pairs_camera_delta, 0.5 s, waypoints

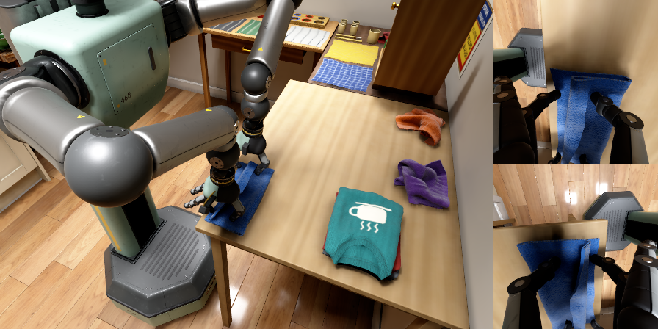R -69 134 840, -7 69 72, -92 -33 22, 46, tips 0 -33 145, 23 96 134, 0 31 147, -23 102 129. L 5 9 965, -8 70 71, 92 33 -22, 46, tips 0 33 145, 23 -98 133, 0 -31 146, -23 -103 129. Base. Camera 1508, 1 -72 -70

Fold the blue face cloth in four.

R: position x=-26 y=-8 z=+7 rotation rx=+0.0 ry=+0.0 rz=+0.1 grip=-1 thumb thumb_x=+0 thumb_y=+1 thumb_z=+1 index index_x=+0 index_y=+4 index_z=-4 middle middle_x=+0 middle_y=-1 middle_z=+0 ring ring_x=+0 ring_y=+0 ring_z=+0 | L: position x=-26 y=-8 z=+8 rotation rx=+0.0 ry=-0.1 rz=+0.1 grip=-1 thumb thumb_x=+0 thumb_y=+0 thumb_z=+0 index index_x=+0 index_y=-4 index_z=-4 middle middle_x=+0 middle_y=+0 middle_z=+0 ring ring_x=+0 ring_y=+0 ring_z=+0 | base forward=+0 left=+0 turn_left=+0.0
